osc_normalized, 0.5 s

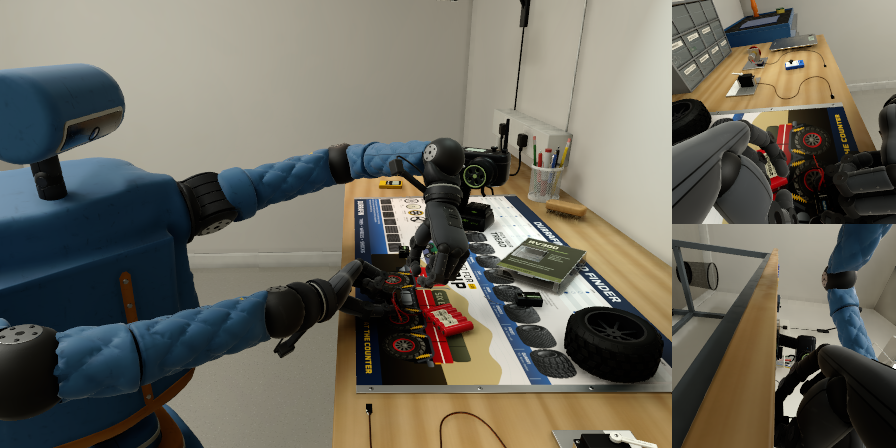R 464 389 917, 53 72 -44, -65 68 33, 10, tips 11 28 123, 25 65 125, 6 45 63, -14 42 57. L 495 426 955, -25 -33 -91, -92 36 12, 4, tips 17 -32 107, 25 -61 109, 6 -44 75, -13 -40 67. Camera 907 -133 1333, -69 63 -37, 68 73 -3

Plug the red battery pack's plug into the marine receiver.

[0.001, 0.002, -0.001, 0.000, 0.000, 0.000, 1.00, 0.000, 0.000, 0.000, 0.000, 0.000, 0.000, 0.000, 0.000, 0.000, 0.000, 0.000, 0.000, 0.007, 0.024, 0.037, 0.000, 0.000, 0.000, 0.91, 0.000, 0.000, 0.000, 0.000, 0.000, 0.000, 0.000, 0.000, 0.000, 0.000, 0.000, 0.000]
